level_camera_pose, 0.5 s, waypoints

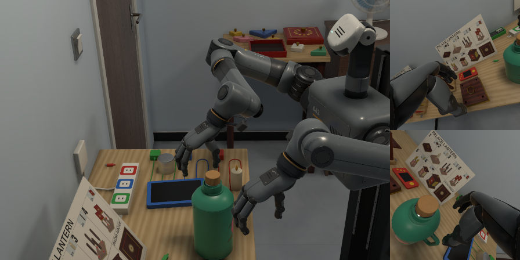R -16 798 1153, 1 100 0, -96 1 -26, 74, tips 17 1 123, 28 92 125, 6 91 125, -16 88 121. L 118 730 853, 1 100 0, 97 -1 23, 70, tips 17 -4 123, 28 -90 125, 6 -90 125, -16 -90 121. Camera 1818, -2 51 86, 100 4 0
R496700538501600500404501474074t500500500i500500500m500500500r500500500 L529682463501600500597499523070t500500500i500500500m500500500r500500500

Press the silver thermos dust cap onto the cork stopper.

R477713578501600500404501474085t500494500i500506500m500507500r499509500 L530683463501600500597499523070
